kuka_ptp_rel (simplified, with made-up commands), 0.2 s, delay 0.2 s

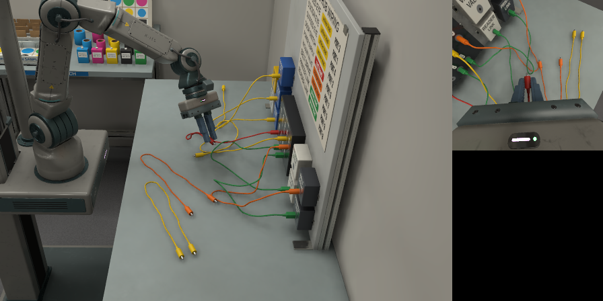R joints 37 9 44 117 -49 48 89, 525 -80 155, 32 -44 -84, -80 -60 1, 13. Torso joints 445. Base. Camera 495 -1257 968, 5 81 -59, 100 -3 4

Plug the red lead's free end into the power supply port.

PTP_REL {A1 -4.29, A2 4.79, A3 2.71, A4 -3.80, A5 -0.38, A6 2.46, A7 -2.04}
GRIP(0.2)
SET_torso({t1 1.4})
